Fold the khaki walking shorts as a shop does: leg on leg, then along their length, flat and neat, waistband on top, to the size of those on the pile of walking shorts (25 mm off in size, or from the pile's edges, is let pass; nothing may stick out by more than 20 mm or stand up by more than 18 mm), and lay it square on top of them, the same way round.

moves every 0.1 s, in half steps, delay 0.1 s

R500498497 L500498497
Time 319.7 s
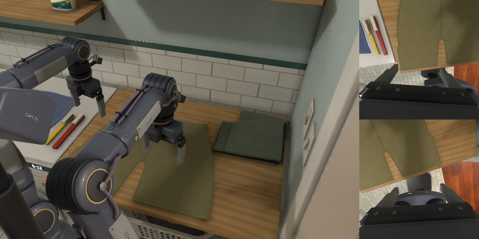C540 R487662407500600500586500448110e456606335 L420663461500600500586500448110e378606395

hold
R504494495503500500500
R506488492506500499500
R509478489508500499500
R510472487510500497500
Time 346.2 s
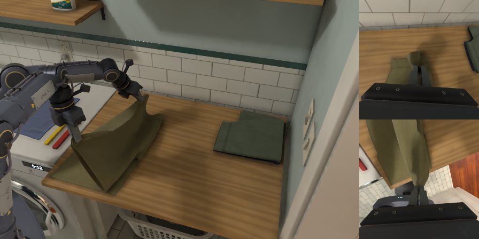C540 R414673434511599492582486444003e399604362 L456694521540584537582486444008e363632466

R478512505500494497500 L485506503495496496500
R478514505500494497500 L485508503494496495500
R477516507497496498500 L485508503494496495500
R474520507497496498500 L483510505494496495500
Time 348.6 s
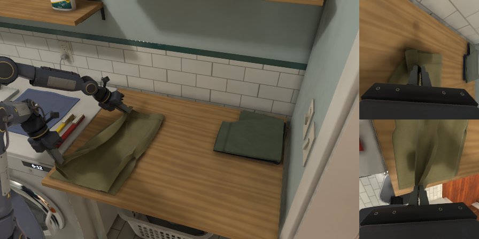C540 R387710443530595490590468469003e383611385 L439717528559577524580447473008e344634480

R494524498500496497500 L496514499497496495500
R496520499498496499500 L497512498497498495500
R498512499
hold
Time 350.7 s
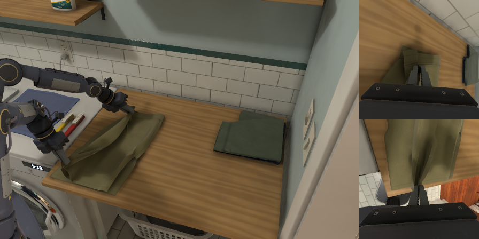C540 R395708441530595491591468472003e387610383 L444716527557577527582448475008e349633477

R546458481502500504500 L528476487505498509500
R548456482502500504500 L527474488507498511500
R549454483502500504500 L529472490508498509500
R551452481502502504500 L530470488508498509500
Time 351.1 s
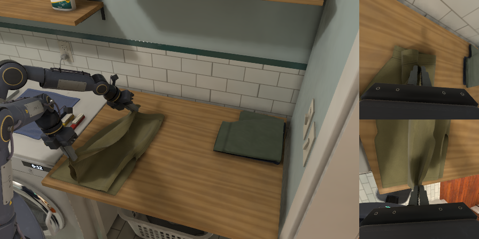C540 R403700438528596492592471472003e393606375 L448712525552580530585454474008e356632471

R551454481502500504500 L528474487507498511500
R551452481501500506500 L530472488507498511500
R549452483501500506500 L530470488507498511500
R546452483501500506500 L527470488507498511500
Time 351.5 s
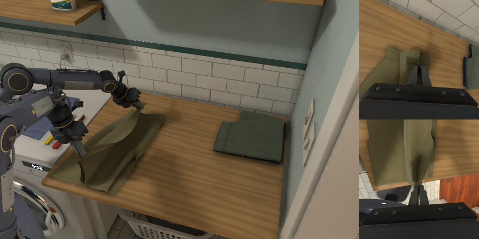C540 R416690435523597493593476471003e399605366 L456706522545582536589463473008e363633466

R545454482502500504500 L527470488508500509500
R546456483502500504500 L526470490508500509500
R542458485502500504500 L524472489507498511500
R540460486502500504500 L523472490505498509500
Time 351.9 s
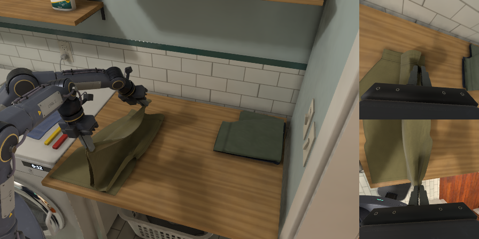C540 R425681432520598494594479471003e402604360 L461700520539583540591471472008e369635461

R537462486502500504500 L523476490507500508500
R534464486501500506500 L519476492507500508500
R533466488 L519476492505500507500
R529470490500500503500 L518478494505498507500
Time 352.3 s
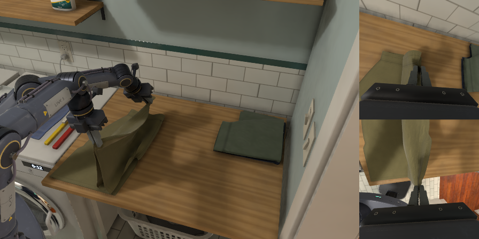C540 R433673429516599495594483471003e405604357 L466695519533584544593478472008e376640458

R525472492500500503500 L515480494506498505500
R522476492 L512482494505500504500
R516480492502500501500 L508484496503500502500
R509488495 L504490498
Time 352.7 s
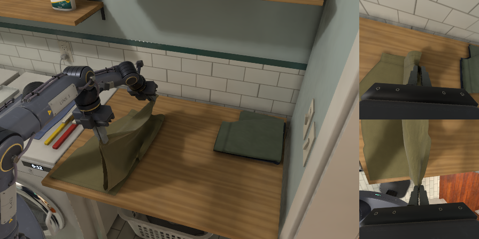C540 R439668428514599496595485471003e406604356 L470692518530583546594482471008e381646456

L500496497502500501500
hold
hold
hold
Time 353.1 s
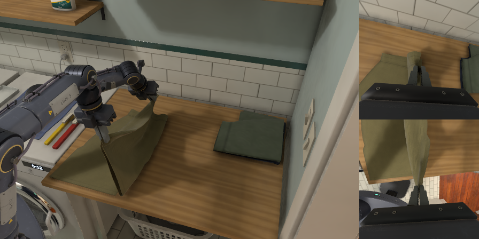C540 R440667427514599496595485471003e406604355 L470691518530583547594483471008e382648456

hold
R496498499 L496498499
R494498501 L494498501
hold
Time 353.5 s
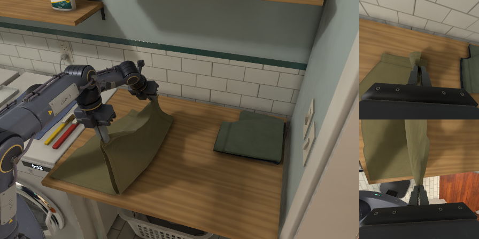C540 R439667427514599496595485471003e406604355 L470691518530583547594483471008e382648456

hold
hold
hold
hold
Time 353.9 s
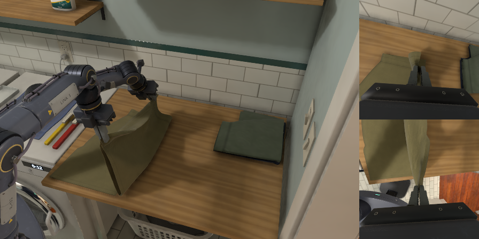C540 R439667428514599496595485471003e406604355 L470691518530583547594483471008e382648456

hold
hold
R498498499
hold
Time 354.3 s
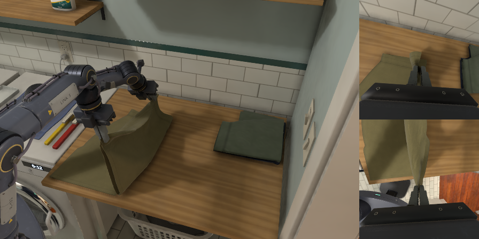C540 R439667427514599496595485471003e406604355 L470691518530583547594483471008e382648456

hold
hold
hold
hold
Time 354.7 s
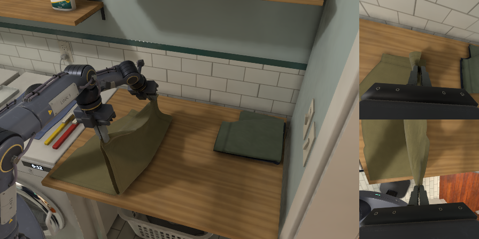C540 R439667428514599496595485471003e406604355 L470691518530583547594483471008e382648456

hold
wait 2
R492500501 L496500499
R485500503498500499500 L492502501500500497500
R478502505498500496500 L489504501498500496500
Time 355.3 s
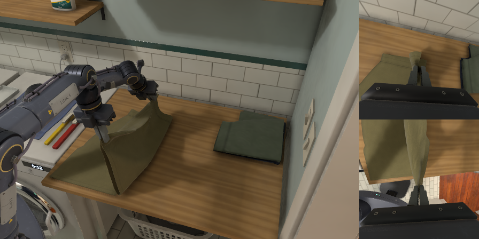C540 R439667428514599496595485471003e406604355 L470691518530583547594483471008e382648456

R474502507497500495500 L486506502497500495500
R474506507497500495500 L486508502497500495500
R471508508498500496500 L486508502498500493500
R471510508499500494500 L488508503498500493500
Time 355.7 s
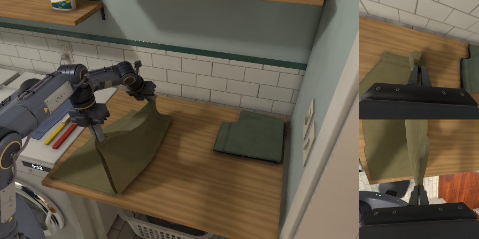C540 R435668429517598495594482471003e405604357 L468693518532583545594480472008e378643457

R472512506 L486508502498500493500
R472516506498500496500 L485510503497502495500
R475520506498500496500 L485508503497502495500
R475522506 L488508503497500495500
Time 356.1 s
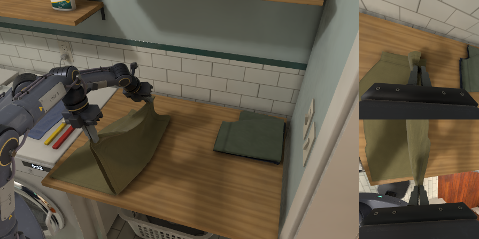C540 R429671431520598494593479471003e403604358 L465695519536582544592474472008e374638458

R479522504500500497500 L489506501498500493500
R482520503 L490506500497500495500
R486516502 L490504500498500496500
R492510501
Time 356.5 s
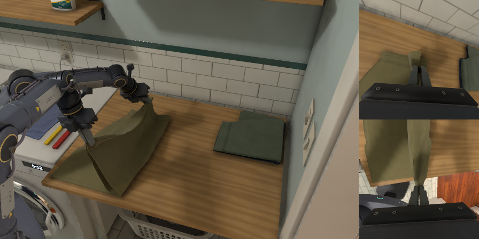C540 R425676432522597493593476471003e402604360 L463697520540582542591470472008e371635460

hold
hold
R500498497
hold
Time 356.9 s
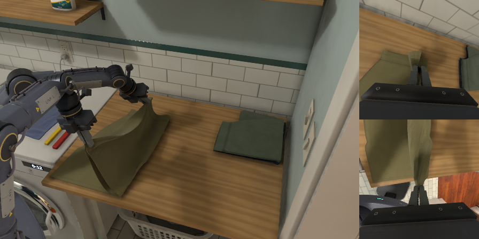C540 R424677433522597493593477471003e402604360 L463697520540582541591469472008e370635460

hold
hold
R500498497
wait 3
R489508501498500499500 L492504501500500497500
R479516504500500497500 L488510503498500496500
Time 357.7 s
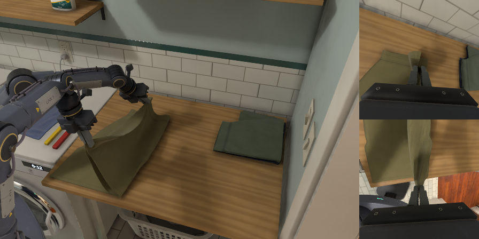C540 R424677432522597493593477471003e402604360 L462697520540582541591469472008e370635460

R469524506500500497500 L482514506497500495500
R467528507500500497500 L479516507495502493500
R464532510498500496500 L478518505495502493500
R461532510498500496500 L475518506496500492500
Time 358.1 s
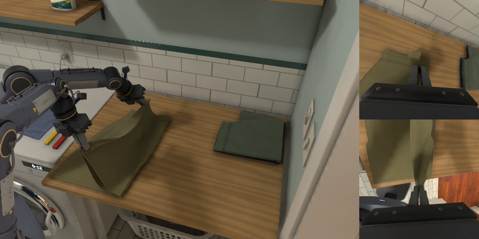C540 R418683434524597492592475472003e400604363 L459701521544581539589465472008e367633462

R458536510498500496500 L475520506495500491500
R458538510500500497500 L475522506495502491500
R457542512501500496500 L474524507493502492500
R456542511499500494500 L474524507495502491500
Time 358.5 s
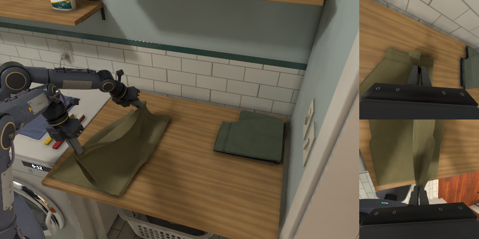C540 R410691437527596491592472472003e397605368 L454706523549580536587459473008e362631465

R456542511 L474522507493502489500
R456544511498498496500 L472524506493502489500
R458542510498500496500e467512538 L474524507495502491500
R460542509499500494500e466514539 L477524507495502491500
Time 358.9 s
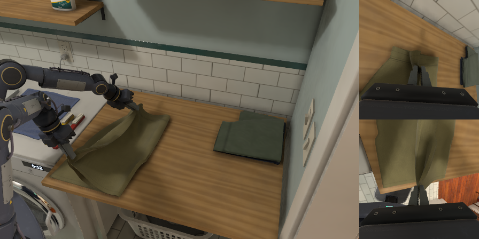C540 R402699439530595491591469472003e393607375 L449710524554578532584452474008e356631470

R463542509499500494500 L477522507493502489500
R464542510499500494500 L478522505493502489500
R465538508498500496500 L479520504495502491500
R467536507498500496500 L482520503495502491500
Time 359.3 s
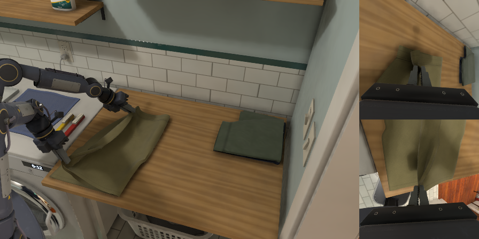C540 R394709442534593489589464472003e386609383 L444716526561575527579444475008e349633477

R472534506498500496500 L485516503495500491500
R473534504498500496500 L485516503495500493500
R476530504500500497500 L486514502495502493500
R478526503500500497500 L489512501497502495500
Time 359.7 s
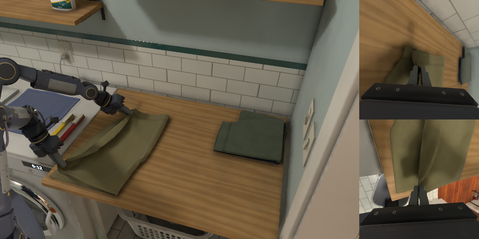C540 R389715443537592488588461473003e381613389 L441719527565572524576440477008e344636482

R482522503500500497500 L489510501498502493500
R486518502500500497500 L493506499498502493500
R490510500
L498500499
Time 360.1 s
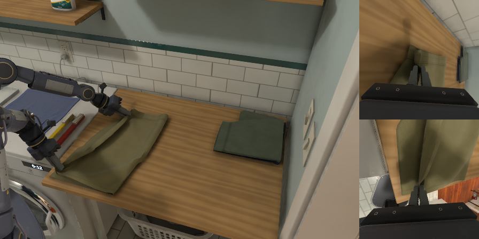C540 R385721444539591488587459473003e377616393 L439722528568570522573435477008e339639486

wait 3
L500498497
L502498497
hold
hold
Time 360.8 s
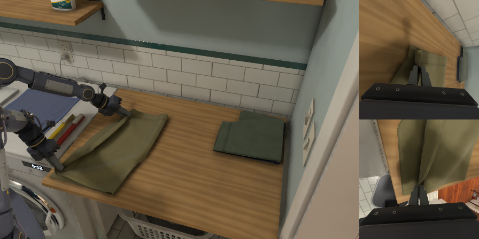C540 R384721444539591488587459473003e376616394 L439722528569570521573435477008e338640487

L500498497
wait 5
R500504497 L498500499
R500508497 L497504498
R498510499 L494506498
